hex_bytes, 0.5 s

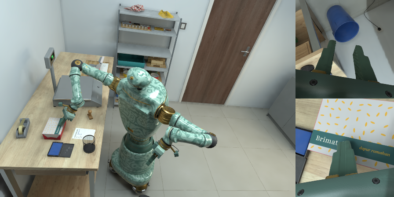R -465 1074 997, -52 77 -37, -50 7 86, 0. L 150 925 647, -48 83 -28, -35 -47 -81, 31. Base. Camera 1157, 9 60 79, 99 -15 0

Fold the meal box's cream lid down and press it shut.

8DE7F54958058007F36A6800800800800800800B77800800800
